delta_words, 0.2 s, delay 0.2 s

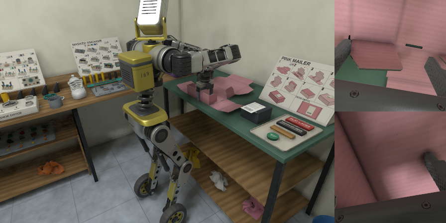R 223 629 1311, 2 100 2, 87 -3 49, 96. L 252 584 1491, 2 100 1, -87 2 -49, 110. Base. Camera 642, -3 48 87, 100 6 0

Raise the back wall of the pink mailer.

R down 11 near 1 tipnear 1 tipleft 1 open 1 L left 23 up 23 near 13 tipnear 1 tipleft 1 close 1 B500500500
